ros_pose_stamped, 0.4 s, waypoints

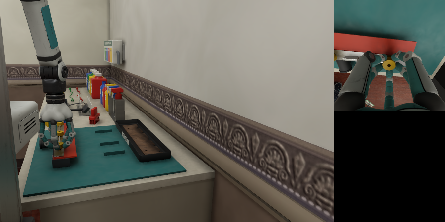R 409 -90 76, 0 0 -100, -81 59 0, 28, tips 0 -22 147, 22 -8 147, 13 17 147, -13 18 147, -21 -6 147. Camera -502 -309 411, 96 -17 -23, -17 -99 3
pose: {position: {x: 0.4092, y: -0.0896, z: 0.0759}, orientation: {x: 0.452, y: -0.892, z: 0.000, w: 0.002}}
gripper: {position: 0.0276}
thumb: {thumb_x: 0.0000, thumb_y: -0.0221, thumb_z: 0.1474}
index: {index_x: 0.0216, index_y: -0.0075, index_z: 0.1467}
middle: {middle_x: 0.0126, middle_y: 0.0165, middle_z: 0.1472}
ring: {ring_x: -0.0131, ring_y: 0.0183, ring_z: 0.1472}
little: {little_x: -0.0212, little_y: -0.0064, little_z: 0.1473}

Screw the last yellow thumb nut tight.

pose: {position: {x: 0.4090, y: -0.0895, z: 0.0751}, orientation: {x: 0.040, y: -0.999, z: -0.001, w: 0.002}}
gripper: {position: 0.0085}
thumb: {thumb_x: 0.0000, thumb_y: 0.0047, thumb_z: 0.1290}
index: {index_x: -0.0135, index_y: 0.0047, index_z: 0.1205}
middle: {middle_x: -0.0087, middle_y: -0.0110, middle_z: 0.1205}
ring: {ring_x: 0.0087, ring_y: -0.0128, ring_z: 0.1198}
little: {little_x: 0.0158, little_y: 0.0051, little_z: 0.1190}
